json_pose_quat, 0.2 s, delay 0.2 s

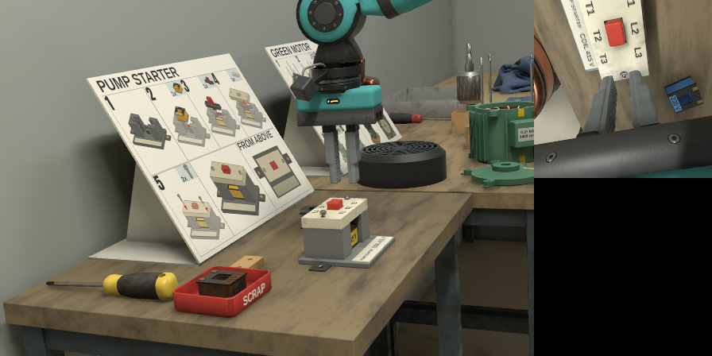R 691 -41 861, -1 0 -100, 98 -18 -1, 15. Camera 544 1021 1090, 23 -95 -21, -97 -22 -9
{"arm": {"position": [0.691, -0.041, 0.861], "rotation": [0.002, -0.768, -0.640, 0.003], "gripper": 0.015}}

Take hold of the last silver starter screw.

{"arm": {"position": [0.697, -0.016, 0.863], "rotation": [0.003, -0.384, -0.923, 0.002]}}
